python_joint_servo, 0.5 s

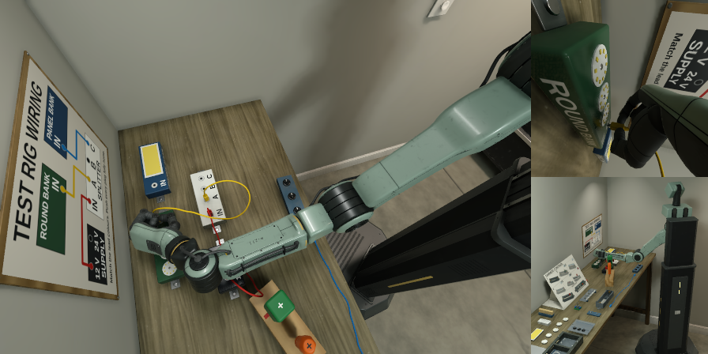R joints -62 37 54 -69 -63 13, 604 514 57, 68 -55 -48, 67 74 11, 0, tips 22 42 128, 26 68 131, 8 54 76, -13 52 67. Torso joints 672. Base. Camera 236 548 738, 27 -41 -87, -79 -62 5
arm.servo_j([-1.077, 0.641, 0.943, -1.197, -1.102, 0.223])
arm.gripper.move(0.000)
arm.move_thumb(0.022, 0.042, 0.128)
arm.move_index(0.026, 0.068, 0.131)
arm.move_middle(0.008, 0.054, 0.076)
arm.move_ring(-0.013, 0.052, 0.067)
torso.move(0.672)
base.move(0.000, 0.000, 0.000)

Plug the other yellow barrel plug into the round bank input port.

arm.servo_j([-1.076, 0.642, 0.929, -1.200, -1.098, 0.231])
arm.move_thumb(0.027, 0.063, 0.116)
arm.move_index(0.029, 0.046, 0.116)
arm.move_middle(0.008, 0.054, 0.075)
